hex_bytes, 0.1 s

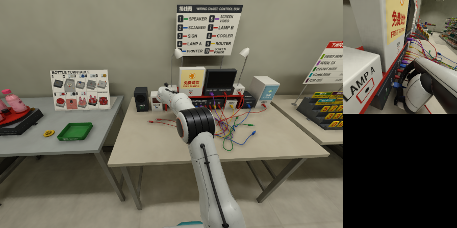R 90 588 841, -1 87 49, 100 -3 6, 1, tips 22 50 153, 28 81 157, 9 64 89, -15 61 79, -31 59 72. Base. Head -3 37. Camera 622, 0 60 80, 100 0 0

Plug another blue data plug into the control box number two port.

7D98037E17F480380AFFF800800800800800800800800800800800800800800800806800801800800
